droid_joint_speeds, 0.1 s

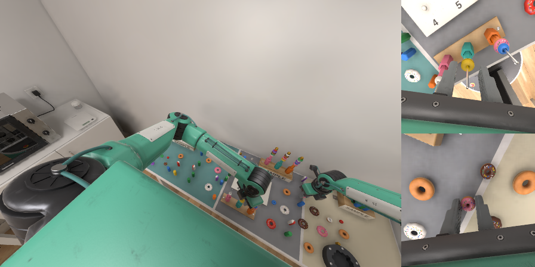R joints 77 42 -121 80 -95 49 11, 596 -331 33, 1 0 -100, 53 -85 1, 22. L joints 64 13 -100 109 61 -84 57, 384 -43 130, 0 0 -100, -68 -74 0, 33. Torso joints 802. Base. Camera 126 37 791, 58 33 -75, 49 -87 0

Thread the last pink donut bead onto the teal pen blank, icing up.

[0.33, 0.17, 0.01, 0.65, -0.17, 0.29, 0.45, 0.88, 0.18, -0.07, 0.22, -0.20, 0.28, -0.09, -0.27, 0.70, -0.002, 0.000, 0.000, 0.00]
